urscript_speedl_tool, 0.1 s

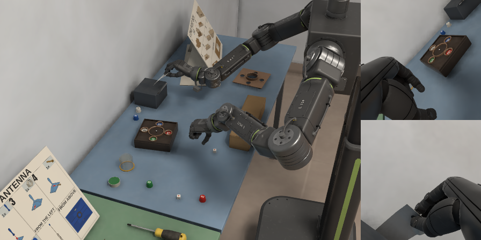R -81 986 1667, -78 54 32, -50 -84 20, 0, tips 13 35 104, 18 44 105, 3 43 105, -11 40 101, -23 40 92. L 39 1003 1236, -15 98 9, 85 18 -50, 17, tips 12 -18 104, 12 -60 106, 5 -37 62, -8 -34 55, -18 -33 50. Base. Camera 1920, -1 60 80, 100 3 0

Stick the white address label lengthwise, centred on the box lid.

speedl(in_tool([-0.103, -0.076, -0.167, 0.29, 0.21, -0.22]), a=5) # right
rq_move(255) # right
set_thumb([0.000, 0.000, 0.000]) # right
set_index([0.000, 0.000, 0.000]) # right
set_middle([0.000, 0.000, 0.000]) # right
set_ring([0.000, 0.000, 0.000]) # right
set_little([0.000, 0.000, 0.000]) # right
speedl(in_tool([0.000, 0.000, 0.000, 0.00, 0.00, 0.00]), a=5) # left
rq_move(199) # left
set_thumb([0.000, 0.000, 0.000]) # left
set_index([0.000, 0.000, 0.000]) # left
set_middle([0.000, 0.000, 0.000]) # left
set_ring([0.000, 0.000, 0.000]) # left
set_little([0.000, 0.000, 0.000]) # left
set_base([0.000, 0.000, 0.00])
